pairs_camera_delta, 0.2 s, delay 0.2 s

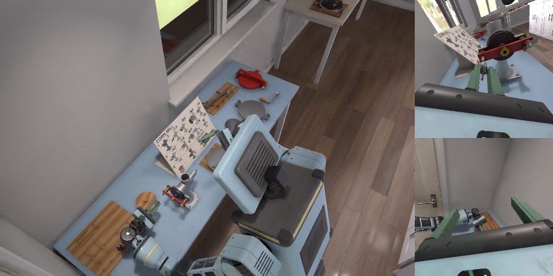R 2 61 1219, -88 42 -22, -46 -88 15, 110. L -258 332 1495, 53 -60 59, 69 72 11, 16. Base. Camera 1561, -1 -60 -80

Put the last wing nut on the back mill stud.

R: position x=+0 y=+0 z=+0 | L: position x=+7 y=-9 z=+11 rotation rx=+3.5 ry=+4.8 rz=-2.1 grip=-16 | base forward=+0 left=+0 turn_left=+0.0
